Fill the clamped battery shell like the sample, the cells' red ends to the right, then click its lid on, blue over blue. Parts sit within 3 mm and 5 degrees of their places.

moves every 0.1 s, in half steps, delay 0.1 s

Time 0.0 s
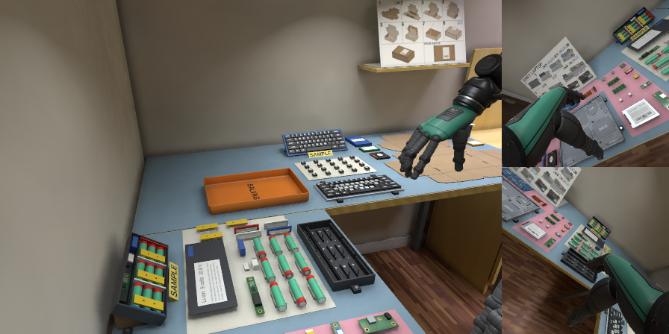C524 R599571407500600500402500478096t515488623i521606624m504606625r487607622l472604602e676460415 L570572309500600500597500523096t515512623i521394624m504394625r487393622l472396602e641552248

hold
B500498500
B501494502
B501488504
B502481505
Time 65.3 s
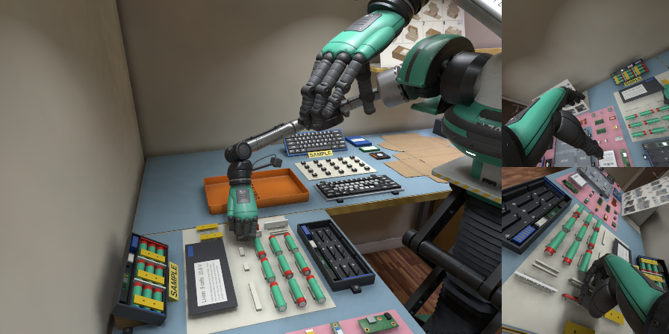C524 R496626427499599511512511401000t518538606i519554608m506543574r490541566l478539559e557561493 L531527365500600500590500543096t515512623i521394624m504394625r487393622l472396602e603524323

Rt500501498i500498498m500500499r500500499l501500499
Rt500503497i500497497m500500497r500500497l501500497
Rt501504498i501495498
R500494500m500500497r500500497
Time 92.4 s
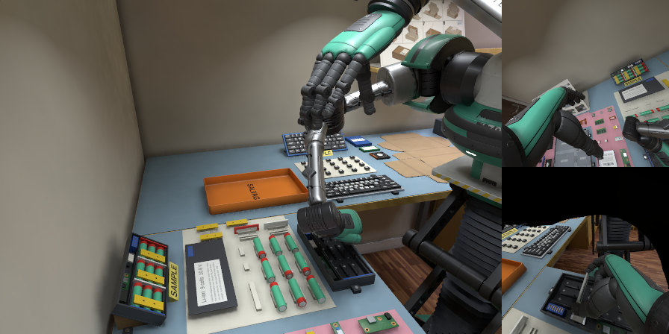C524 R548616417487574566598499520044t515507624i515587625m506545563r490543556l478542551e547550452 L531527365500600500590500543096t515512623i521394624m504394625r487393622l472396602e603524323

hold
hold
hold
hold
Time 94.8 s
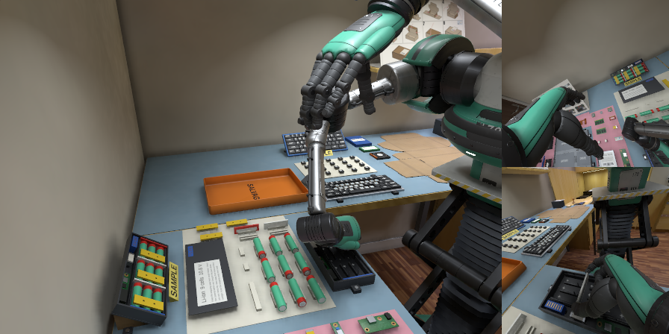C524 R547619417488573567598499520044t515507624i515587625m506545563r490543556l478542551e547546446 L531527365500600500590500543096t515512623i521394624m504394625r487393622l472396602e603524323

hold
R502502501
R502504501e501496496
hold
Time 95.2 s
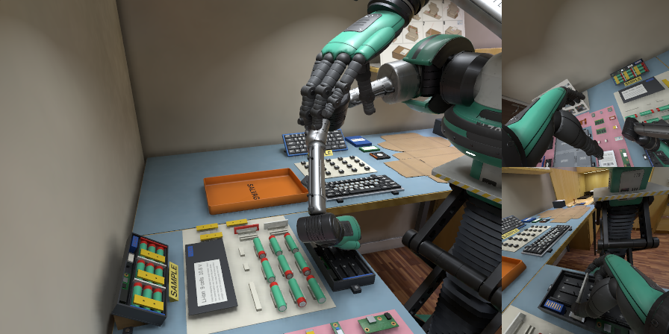C524 R547619417488574566598498521044t515506624i515587625m506545563r490543556l478542551e547545446 L531527365500600500590500543096t515512623i521394624m504394625r487393622l472396602e603524323

R502504501
hold
hold
hold
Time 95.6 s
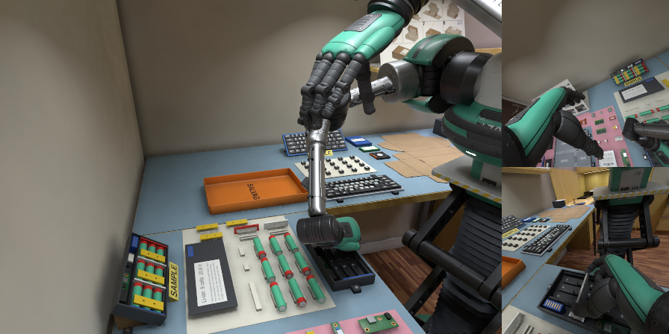C524 R548620417488574566598498521045t515506624i515586625m506545563r490543556l478542551e547544445 L531527365500600500590500543096t515512623i521394624m504394625r487393622l472396602e603524323

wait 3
R500500500t500505500i500496500
Rt500501500i500501500
R499500502t500499500
Rt500498500i500501500
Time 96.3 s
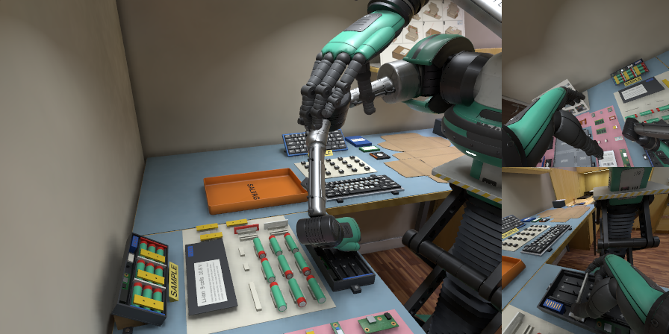C524 R547620417488574566598498521046t515505624i515588625m506545563r490543556l478542551e547545445 L531527365500600500590500543096t515512623i521394624m504394625r487393622l472396602e603524323

Rt500498500i500502500
Rt500497500i500503500
Rt500498500i500503500m500500501r500499501l500500501
Rt500499500m500499505r500498504l500498504
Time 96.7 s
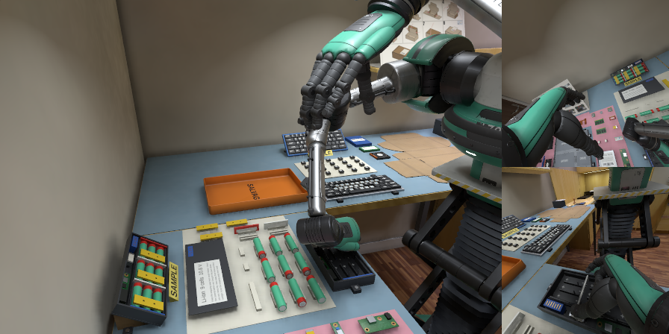C524 R547620418488574566598498521050t515502624i515590625m506545563r490543556l478542551e547545445 L531527365500600500590500543096t515512623i521394624m504394625r487393622l472396602e603524323

R500498500m500500506r500499503l500499503
R501492498m500500506r500499506l501498505
R502482499m500500506l501500503
R502472499m500499505l500500503
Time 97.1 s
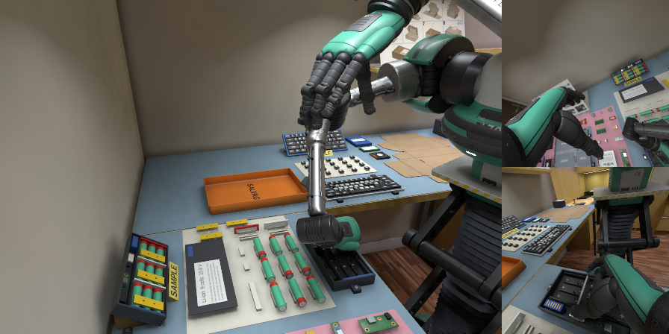C524 R548619417488574566598498521050t515502624i515591625m506544571r490541562l478540556e547544445 L531527365500600500590500543096t515512623i521394624m504394625r487393622l472396602e603524323

R502470501r500500502l500500502
R500476500r500500502
R502488501r500500502
Rl501500501
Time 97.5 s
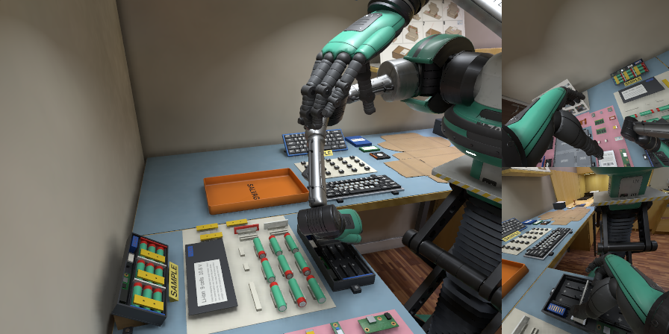C524 R548614417488574566598498521050t515502624i515591625m506543574r490541564l478540558e546542447 L531527365500600500590500543096t515512623i521394624m504394625r487393622l472396602e603524323

R500498500r500499501
Rr500499501
Rl500499501
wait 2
Rt500499500i500501500
Rt500496500i500505500
Rt500491500i500509500
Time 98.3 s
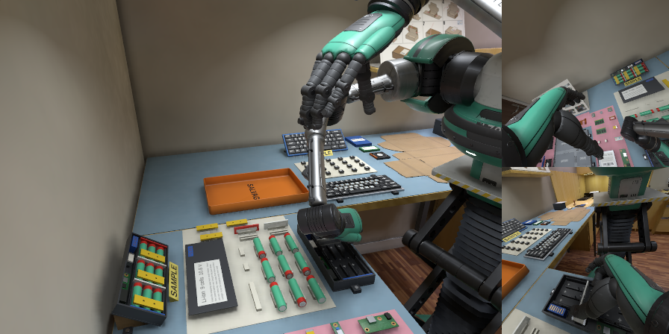C524 R548614417488574566598498521050t515502624i515592625m506543574r490540566l478539560e546541447 L531527365500600500590500543096t515512623i521394624m504394625r487393622l472396602e603524323

Rt500488499i500512499
Rt500490498i500508498
hold
hold
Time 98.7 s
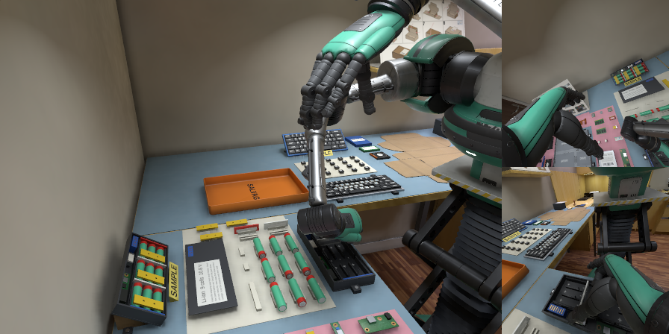C524 R548614417488574566598498521068t515490624i515603625m506543574r490540566l478539560e546541447 L531527365500600500590500543096t515512623i521394624m504394625r487393622l472396602e603524323

hold
hold
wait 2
R498500501498504499500t500509502i500498501
R492500506496512499500t500515502i500492500
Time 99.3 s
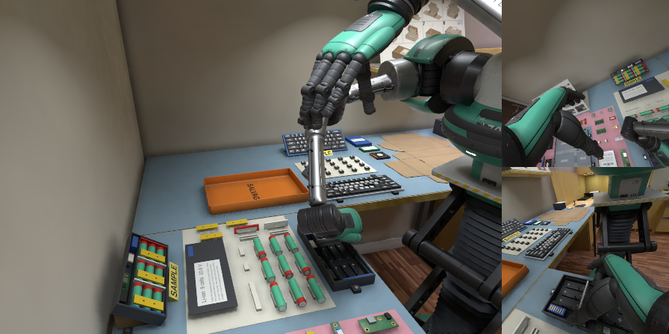C524 R548614417488574566598498521069t515488623i515601625m506543574r490540566l478539560e546541447 L531527365500600500590500543096t515512623i521394624m504394625r487393622l472396602e603524323

R477500514487528500500t500516499i500490500
R464500523480544503500t500512494i500490496e487488563
R454500530474556505500t500511487i500490489e487486586
R450500533472562508500t501510485i501488483e492488598
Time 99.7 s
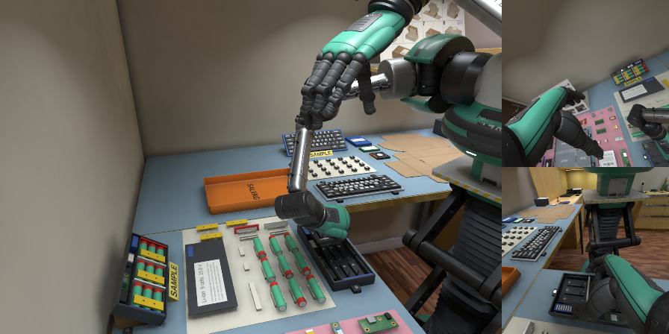C524 R543614420501580560600500498043t515507621i515588624m506543574r490540566l478539560e545541454 L531527365500600500590500543096t515512623i521394624m504394625r487393622l472396602e603524323

R450502535472566510500t501510488i501490486e499490608
R450502535473566515500t501512494i501491493e507488609
R452502536474566517500t501510497i501490498e516488609
R454500536477566520500t501511499i501488500
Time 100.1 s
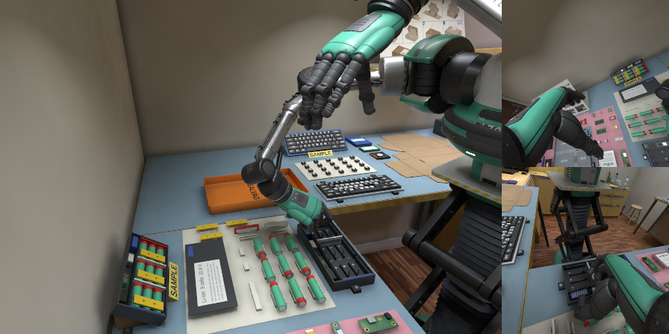C524 R534615426517591539589504454023t516521607i516574608m506543574r490540566l478539560e544538475 L531527365500600500590500543096t515512623i521394624m504394625r487393622l472396602e603524323

R456502535481566523500i501489500
R456504535482566526500i501495500
R457504533485566529500t501503500i501496500
R457504531489566530500t500497500i500498499
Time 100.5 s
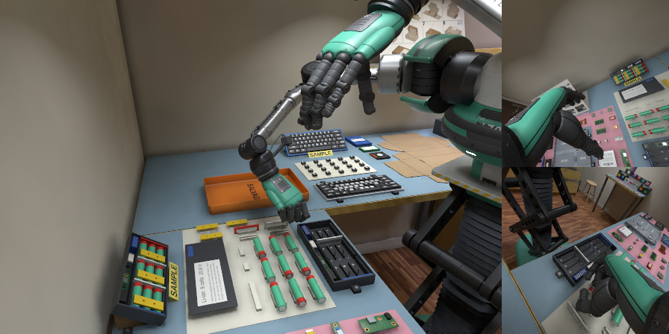C524 R524616433514597519557507418008t517530606i518563608m507543574r490540566l478539560e551536496 L531527365500600500590500543096t515512623i521394624m504394625r487393622l472396602e603524323

R460508528494562527500t500498499i501495498m500500498r500501498l501501498
R466512523495554524500t500501500i500499500m500500501r500501500l501500500e535488550
R476520516497538518500t500504501r500500501
R487526509498520512500t500504501l500500501
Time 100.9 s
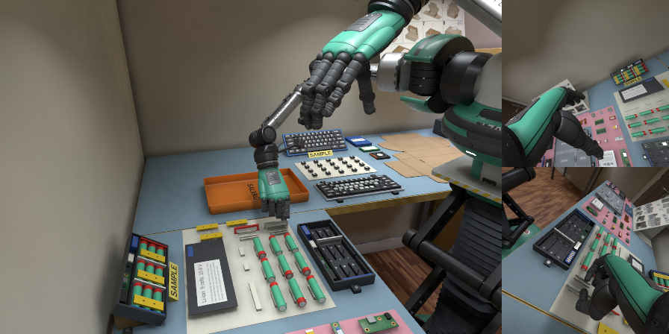C524 R516619438502599511518511402006t517530606i518560607m507543574r490541565l479539559e559535510 L531527365500600500590500543096t515512623i521394624m504394625r487393622l472396602e603524323

R497522503501508504500t500501499i500499499m500501500r500499500
R499514502t500503498i500496498m500500497r500500497l500500498
Rt500501500i500501500m499500500r500500499l501500500
Rm500500501r500500501l500500501
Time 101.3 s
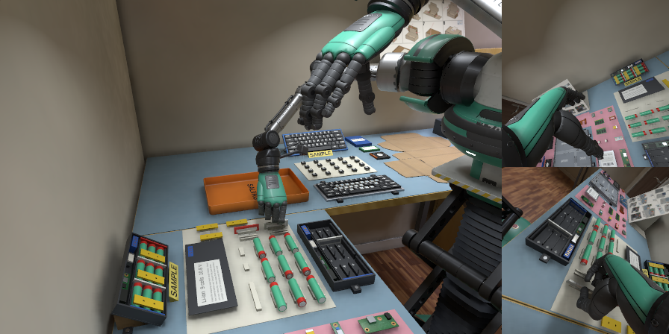C524 R515623439500599512511511401002t517533606i518558607m506543573r490540565l479539558e560535511 L531527365500600500590500543096t515512623i521394624m504394625r487393622l472396602e603524323

Rl500500501
hold
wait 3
R500502500
R500506500
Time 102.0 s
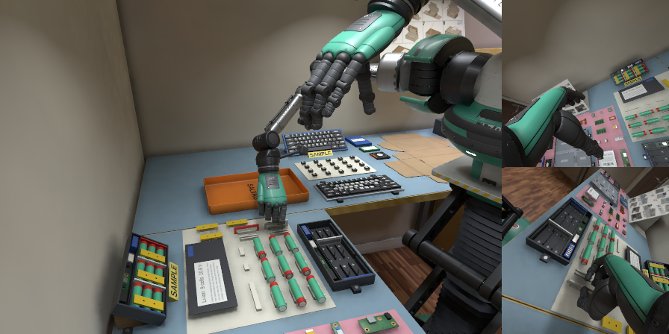C524 R515623439499599512511511401004t517533607i518561608m507544574r490540566l479539560e560535511 L531527365500600500590500543096t515512623i521394624m504394625r487393622l472396602e603524323

R500512500
R498516499498498501500
R498514499
R498508499
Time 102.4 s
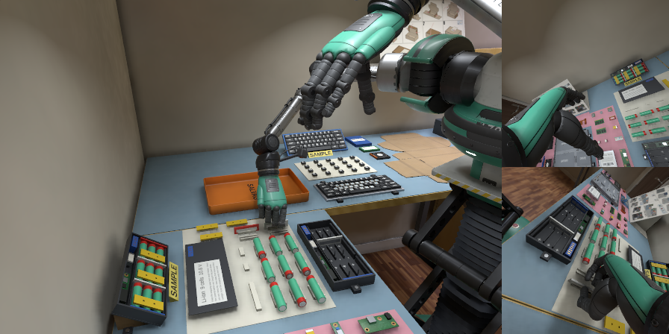C524 R515625439499599511512511401004t517533607i518561608m507544574r490540566l479539560e560536511 L531527365500600500590500543096t515512623i521394624m504394625r487393622l472396602e603524323

hold
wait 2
Rt500505500i500495501
hold
Ri500495500
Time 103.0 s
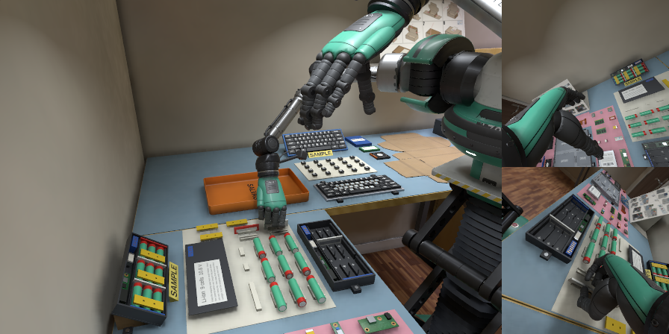C524 R515626439499599510512511401003t517534607i518560608m507544574r490540566l479539560e560536511 L531527365500600500590500543096t515512623i521394624m504394625r487393622l472396602e603524323

Ri501494499
Ri501494499
Rt500501500
Rt500499499i500499499m500500499r500500499
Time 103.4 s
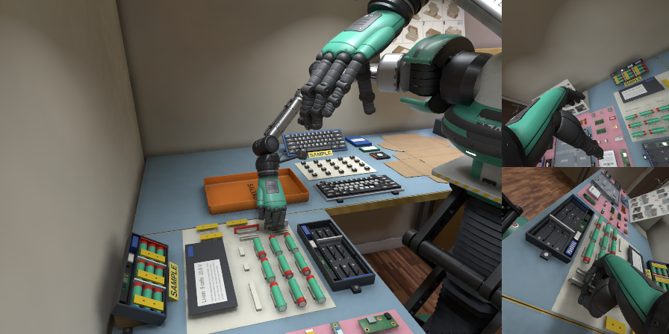C524 R515626439499599510512510401000t517537607i519553608m507544574r490540566l479539560e560536511 L531527365500600500590500543096t515512623i521394624m504394625r487393622l472396602e603524323

Rt501502497i501498497m500500497r500500497l500500498
R502496501t501503497i501497497l501500497
R502484501t501505497i501496498m500500497r500500497
R500466500t500504499i500496499m500500497r500500497l501501497
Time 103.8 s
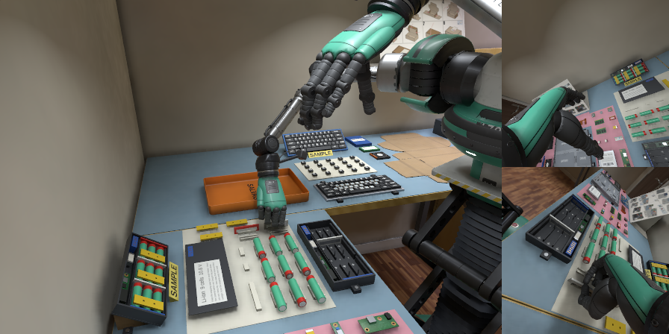C524 R515626439499599510512511401000t518537605i520552607m507544572r490540564l479539558e560536511 L531527365500600500590500543096t515512623i521394624m504394625r487393622l472396602e603524323

R501446498m500500497r500500497
R507436490m500500497r500500497l500500498
R521438477501500498500t501505498i501495498m500500497r500500497l500500498
R542454456499500496500i501495497m500500497l500500498
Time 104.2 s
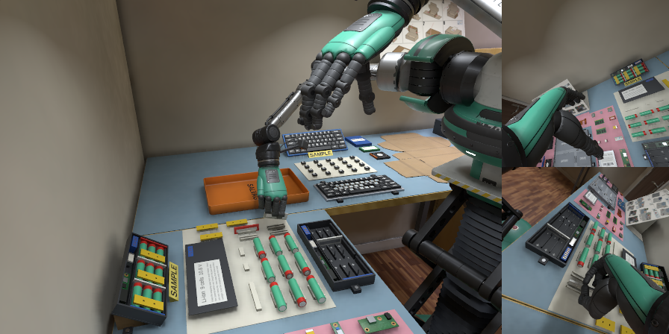C524 R515616438499599510512510401000t517538606i519552608m507544569r490540561l479540555e562534513 L531527365500600500590500543096t515512623i521394624m504394625r487393622l472396602e603524323

R563474435497500495500m500500497r500501497l500501498e492490491
R578490419495500494500e484490483
R584496412495502494500m500501498l500501498
R588498409495502494500m500501498r499501499
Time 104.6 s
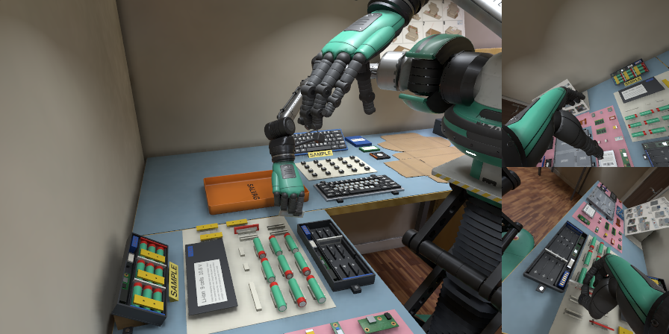C524 R529610424502600508512508401000t517538606i519552608m507544565r490541557l479540552e560532511 L531527365500600500590500543096t515512623i521394624m504394625r487393622l472396602e603525323

R589496410495500494500
R583502418495500494500
R572514427495500494500r500502499l500501500
R553530447
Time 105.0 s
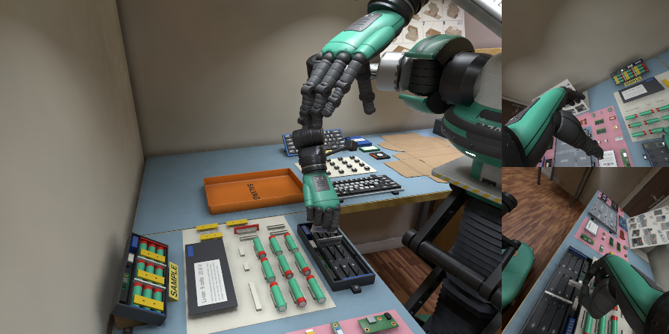C524 R546610406505600506512505401000t517538606i519552608m507545563r490541557l478541551e554533502 L531527365500600500590500543096t515512623i521394624m504394625r487393622l472396602e603524324

R529542471e482508468
R512540489498502499500
R503526497
R502514501
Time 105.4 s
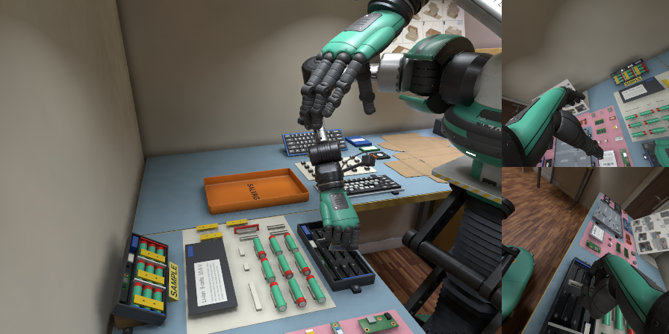C524 R551617400507600505512504401000t517538606i519552608m507545563r490543556l478542551e551534498 L531527365500600500590500543096t515512623i521394624m504394625r487393622l472396602e603524324

hold
hold
R500500500
hold
hold
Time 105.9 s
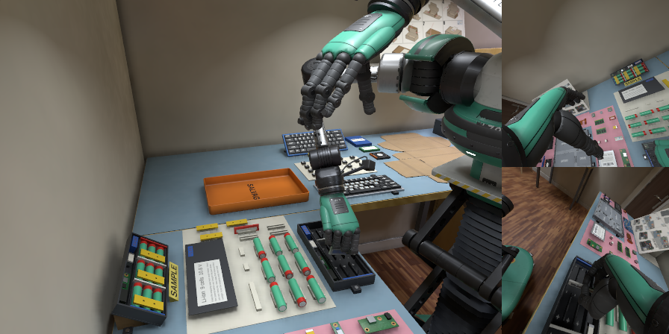C524 R551619400507600505511504401000t517538606i519552608m507545563r490543556l478542551e551535497 L531527365500600500590500543096t515512623i521394624m504394625r487393622l472396602e603524323

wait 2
R498498499501500496500
R498498499503500490500
R498498499504500487500
R498498499505498483500
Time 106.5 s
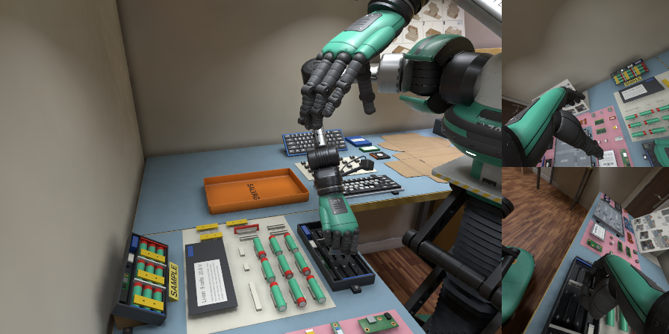C524 R551619400510599505511504401000t517538606i519552608m507545563r490543556l478542551e551535497 L531527365500600500590500543096t515512623i521394624m504394625r487393622l472396602e603524323

R496500501504498480500
R496500501504500480500
R498500501505500483500
R498498499503500488500
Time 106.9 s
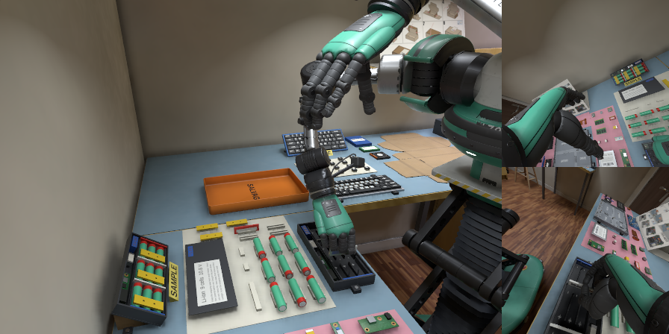C524 R551619400522597508513505401000t517538606i519552608m507545563r490543556l478542551e550537495 L531527365500600500590500543096t515512623i521394624m504394625r487393622l472396602e603524323

R500498500502500494500
hold
hold
hold
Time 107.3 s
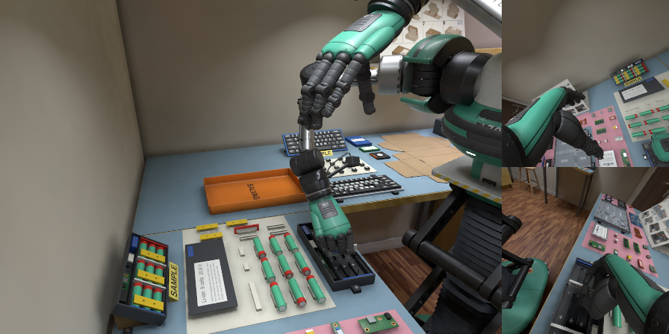C524 R551619401528596510513506401000t517538606i519552608m507545563r490543556l478542551e550538494 L531527365500600500590500543096t515512623i521394624m504394625r487393622l472396602e603524323

hold
R500500500
R500502500
R500504500501500498500
R502506501
R502508501
R502510501
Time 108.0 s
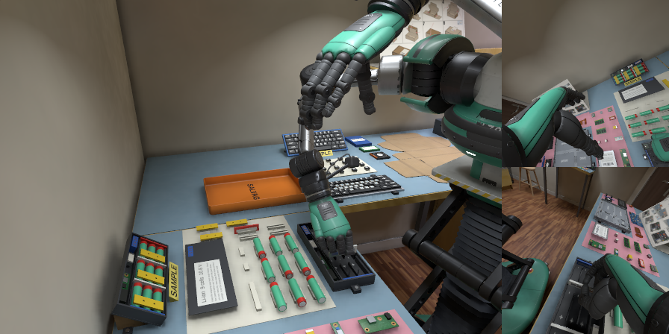C524 R551620401529595510513507401000t517538606i519552608m507545563r490543556l478542551e550539494 L531527365500600500590500543096t515512623i521394624m504394625r487393622l472396602e603524323

R502510501
R502510501
R502510501
R502510501
